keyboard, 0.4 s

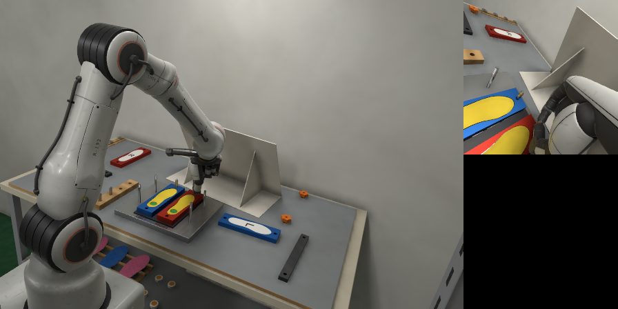R -55 614 1095, 1 100 6, -10 -6 99, 0, tips 26 53 154, 26 77 156, 9 64 89, -15 61 79, -31 59 72. Base. Camera 683, 4 39 92, 99 -11 0

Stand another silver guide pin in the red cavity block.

> a1 f10 s1
